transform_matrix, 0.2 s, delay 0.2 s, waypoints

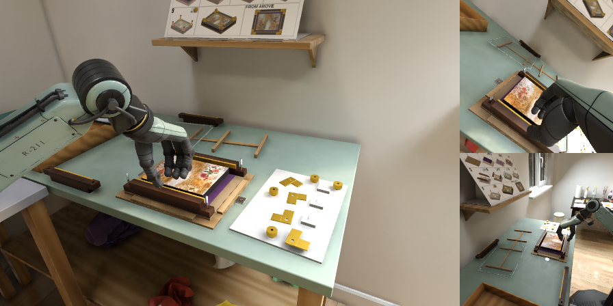R 311 -254 79, 0 -1 -100, 91 -41 0, 26, tips 19 34 149, 27 78 150, 5 78 150, -16 79 145. Base. Camera -224 -425 411, 89 4 -46, 2 -100 -3
matrix: 0.408 0.913 -0.005 0.311 0.913 -0.408 -0.007 -0.254 -0.008 -0.002 -1.000 0.079; gripper: 0.026; thumb: 0.019 0.034 0.149; index: 0.027 0.078 0.150; middle: 0.005 0.078 0.150; ring: -0.016 0.079 0.145
base: 0.000 0.000 0.000

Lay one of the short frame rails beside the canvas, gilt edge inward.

matrix: 0.407 0.913 -0.007 0.398 0.913 -0.407 -0.002 -0.256 -0.004 -0.005 -1.000 0.088; thumb: 0.019 0.033 0.149; index: 0.027 0.077 0.150
base: 0.000 0.000 0.001
